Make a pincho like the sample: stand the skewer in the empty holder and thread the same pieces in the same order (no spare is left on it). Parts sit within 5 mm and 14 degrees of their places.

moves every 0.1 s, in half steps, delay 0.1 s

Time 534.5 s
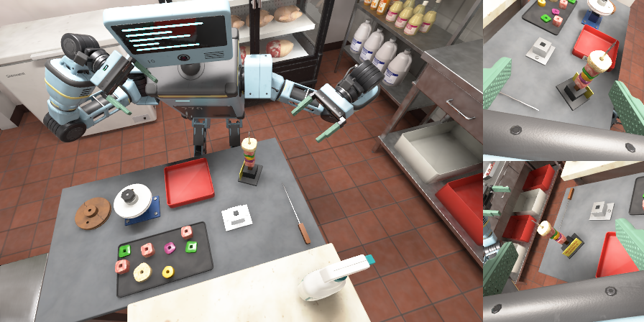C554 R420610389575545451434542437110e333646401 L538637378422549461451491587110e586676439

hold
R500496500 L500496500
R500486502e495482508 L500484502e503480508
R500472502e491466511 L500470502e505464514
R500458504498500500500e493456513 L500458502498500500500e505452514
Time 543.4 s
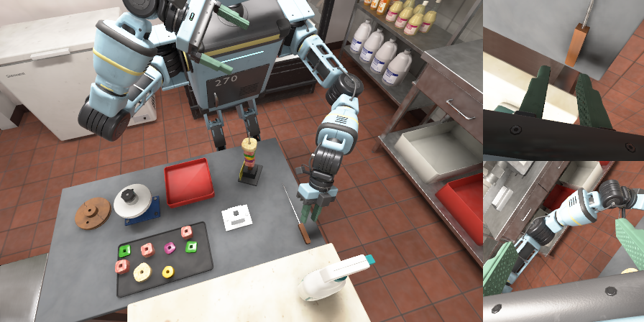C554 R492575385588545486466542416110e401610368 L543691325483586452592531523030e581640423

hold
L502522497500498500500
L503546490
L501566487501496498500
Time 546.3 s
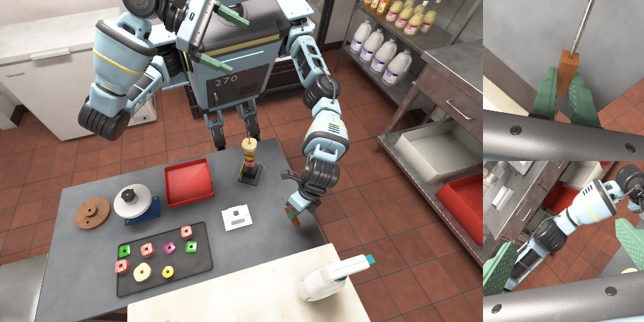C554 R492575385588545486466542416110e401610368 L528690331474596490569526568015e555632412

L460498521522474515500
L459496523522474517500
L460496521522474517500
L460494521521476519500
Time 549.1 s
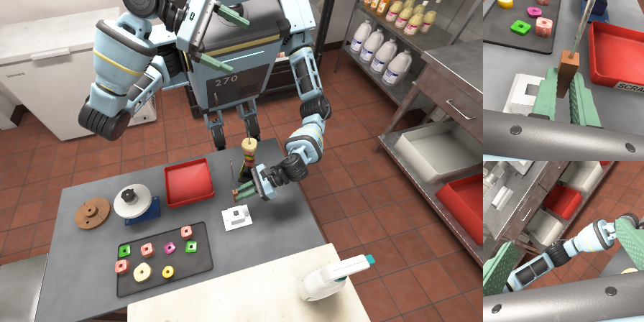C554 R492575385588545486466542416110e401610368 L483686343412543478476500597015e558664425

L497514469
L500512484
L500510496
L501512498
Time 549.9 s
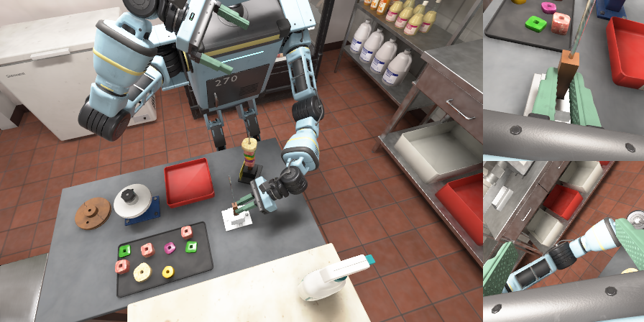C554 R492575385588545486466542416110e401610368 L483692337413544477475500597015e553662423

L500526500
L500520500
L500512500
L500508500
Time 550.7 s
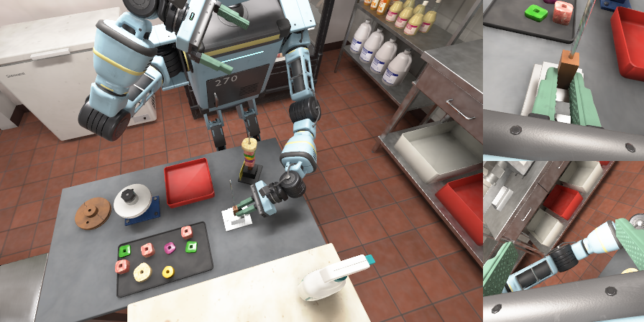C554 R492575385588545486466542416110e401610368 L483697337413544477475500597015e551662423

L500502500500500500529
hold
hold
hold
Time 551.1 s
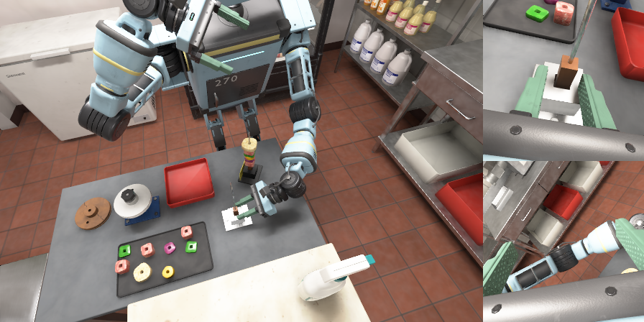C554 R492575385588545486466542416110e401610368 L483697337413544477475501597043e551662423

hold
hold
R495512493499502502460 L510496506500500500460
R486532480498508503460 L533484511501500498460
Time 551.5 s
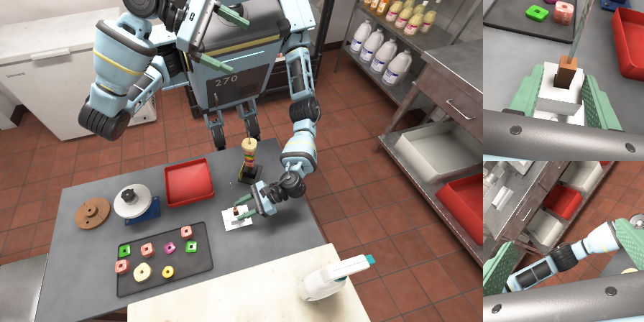C554 R492576384588545486465541416110e400611368 L483697337413544477475500597043e552663424

R475556467499514506460 L562472516501496498460
R465576455500518509460 L581462527500492496472
R460586450499520511470 L591462538502484492500
R460586450496520511500 L589464546504476489500
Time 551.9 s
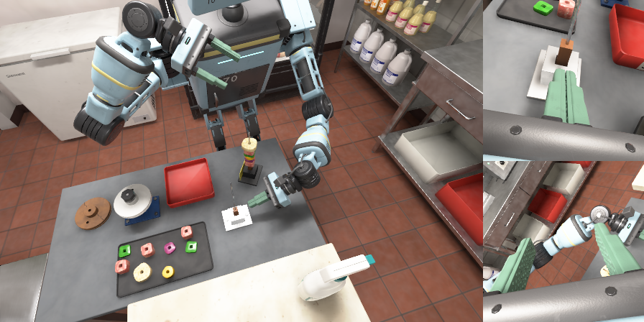C554 R485591375583550475453538421053e389620372 L500690343417547471468501595000e570666431

R460586450496520511500 L588468552507470488500
R460588450498520512500 L587466554507468488500e594496569
R458590449498520512500 L587466554508468486500
R456590448499522511500 L589466555510468487500
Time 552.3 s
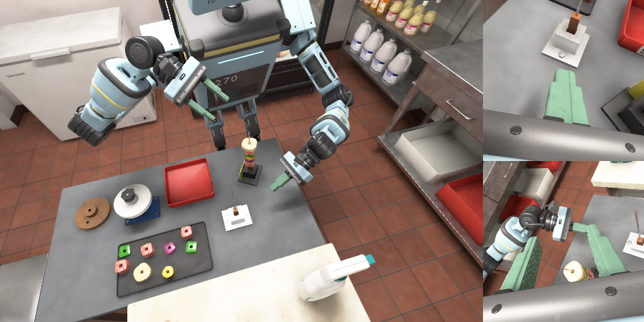C554 R476611364573556461438531428052e376628380 L519683354431557456446501584000e592665446

R456588448499522511500 L590466556510468490500
R458588449498520512500 L592466557510466490500
R458588449498520512500 L590468556511466488500
R456590448499522513500 L590466556513468489500
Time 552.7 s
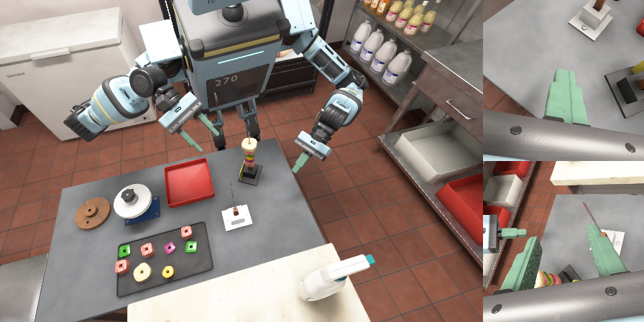C554 R467630352561561450425524438052e365633390 L539675367449566445427501568000e606658460

R456588448500522512500e473506531 L590468556515468490500
R458590449499522511500e478506527 L592468557514466492500
R458590449498520512500e483512522 L593466559514466492500
R457588450499520513500e492516514 L593466559516468493500
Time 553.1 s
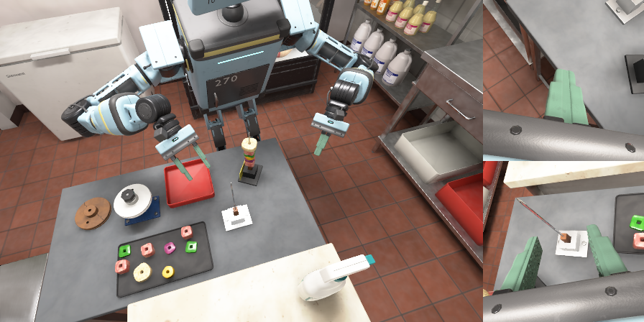C554 R457650341547565441415517451052e361635396 L559668379468574441412500548000e616649474

R455586449499522513500e497518510 L591464558516468493500
R457590450499522513500e501524507 L591468558516468495500
R458588449499520513500 L590466560516466495500
R457588450500520512500 L588468559515468497500
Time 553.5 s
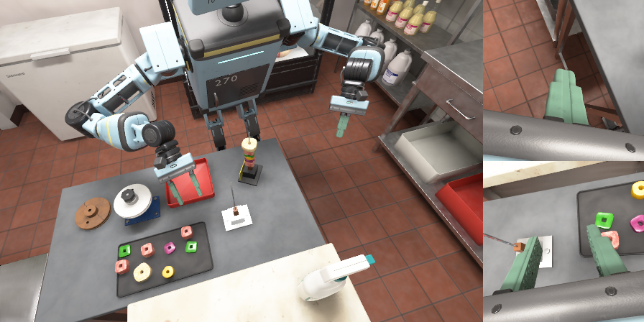C554 R447669330531569434407508465052e361639398 L579661392486582445403500525000e622638487

R459590454499520511500 L578472553513472498500
R464592462499516511500 L562478542513478498500
R475584472501512507500 L538486526508486498500
R486566485 L516494509503494499500
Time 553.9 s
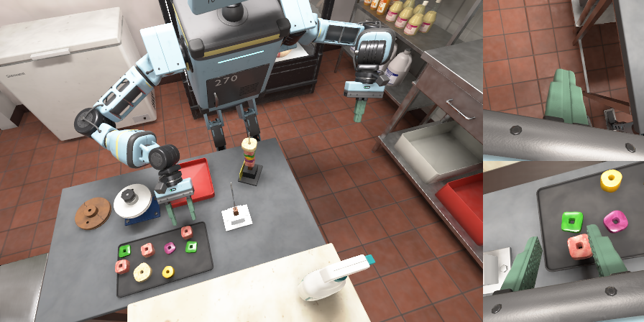C554 R439688322517571432403501476052e364647398 L592656402496586450400500508000e624630497

R496542495499502502500
R500520500 L500500500
hold
L500500500
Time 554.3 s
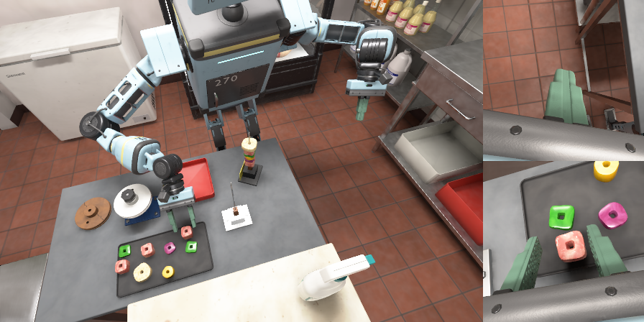C554 R439694321516571431403500477052e364650399 L593655402496587450400500508000e624630497

hold
R497504496500498500500
R497512489500492500500
R496526486501490498500
R498540492e502504501
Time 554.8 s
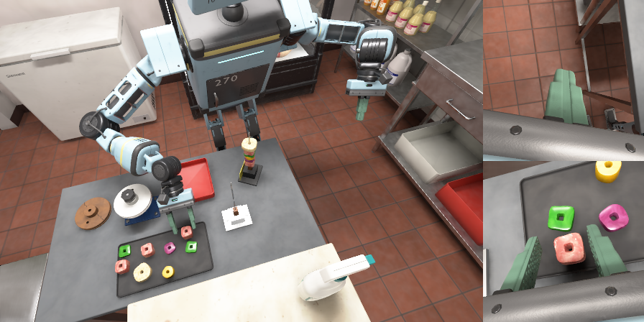C554 R439697319520571432404500472052e364650399 L593655402496587450400500508000e624630497

R499544497
R500534500
R501520503
R500508500
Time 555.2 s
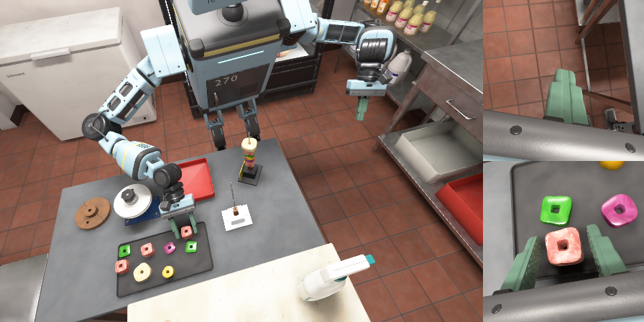C554 R438704319520571432404501472052e365652400 L593655402496587450400500508000e624630497

hold
hold
R500500500500500500481
hold
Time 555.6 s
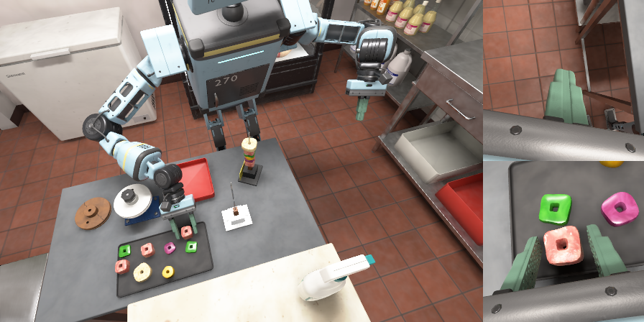C554 R438705319520571432404500472042e365652399 L593655402496587450400500508000e624630497

hold
hold
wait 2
R500476500
R500450500
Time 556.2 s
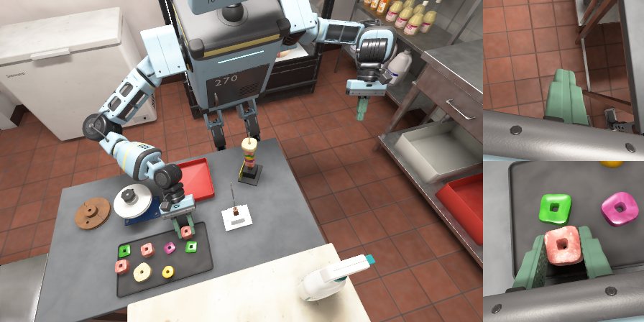C554 R438704319520571432404500472035e365652399 L593655402496587450400500508000e624630497

R503426502
R509412505
R521406512
R533410519499500502500
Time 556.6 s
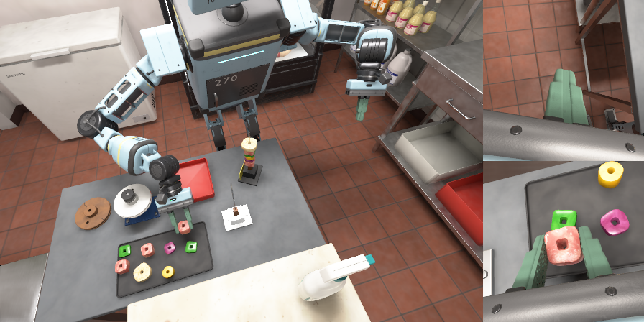C554 R440687320520571432404501472035e364646397 L593655402496587450400500508000e624630497

R543412522e521488471
R543414522
R543414522
R542414524500502500500
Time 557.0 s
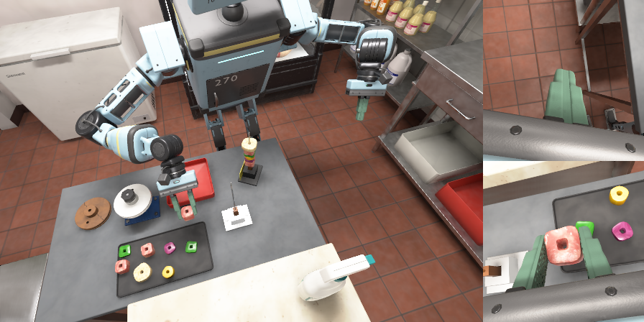C554 R449668325520571432404500472035e369644391 L593655402496587450400500508000e624630497

R542412524
R543412522
R541416521
R539422520
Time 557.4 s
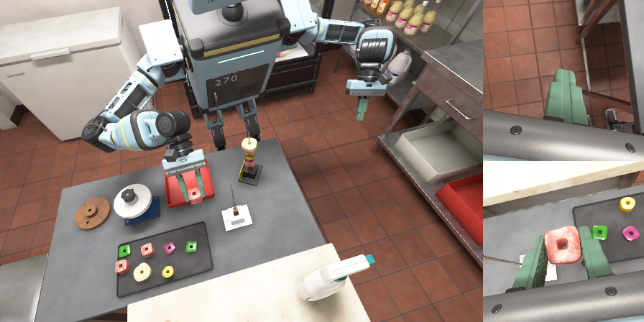C554 R458649330519570432404500473035e380642381 L593655402496587450400500508000e624630497

R530438517499500502500
R521458512
R510480506
hold
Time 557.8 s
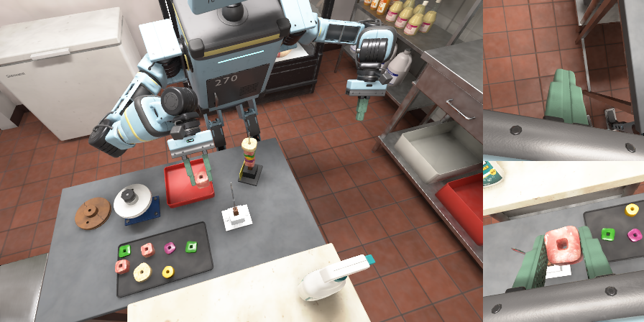C554 R464637333519570432404499473035e388639376 L593655402496587450400500508000e624630497

R501500498
hold
R504500500e499492497
R521502500e510486490
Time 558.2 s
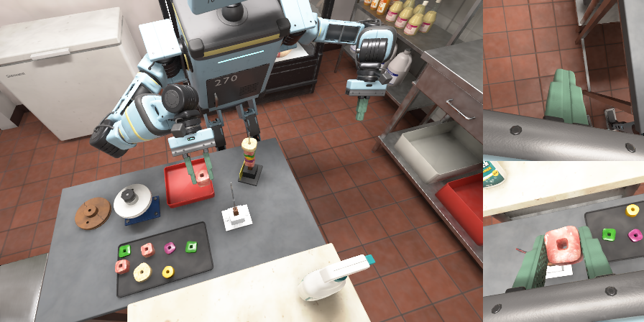C554 R464637333519571432404500473035e388638375 L593655402496587450400500508000e624630497

R541502500500502500500e529482482
R562504500e550482476
R572506502501500498500e556480474
R562508500e548484479
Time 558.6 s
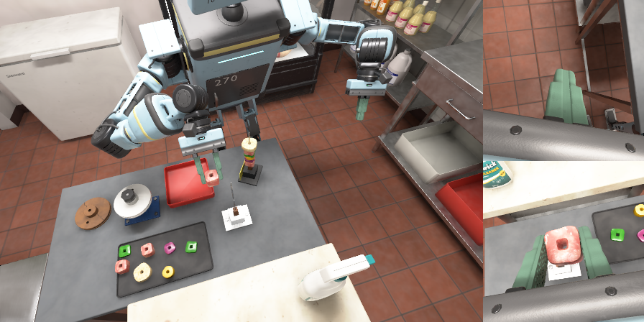C554 R474638333518571432404500474035e397634371 L593655402496587450400500508000e624630497

R543504501e533482486
R521506500e515484494
R506510501500500500500e498488499
R500514500
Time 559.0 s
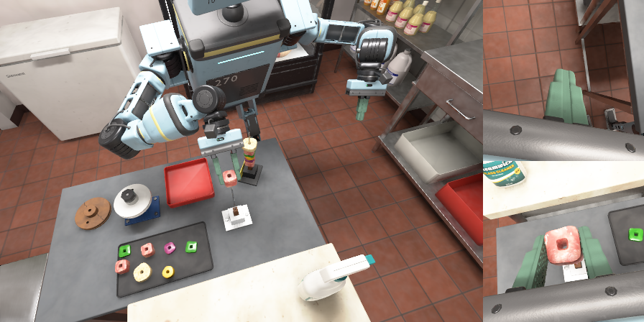C554 R482640333519571432404500474035e401631369 L593655402496587450400500508000e624630497

R499514502
R499518502
R500524500
R500538500
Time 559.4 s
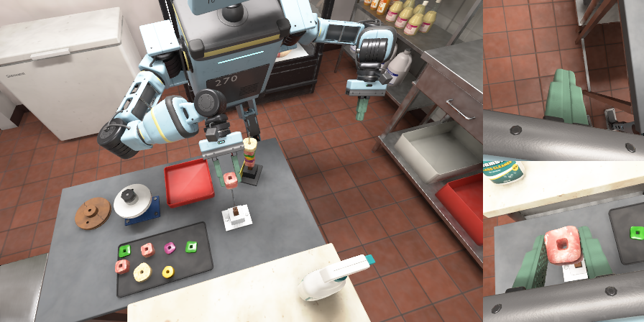C554 R482643333519571432404500474035e400633369 L593655402496587450400500508000e624630497

R500556500
R500574500
R500588500
R500598500
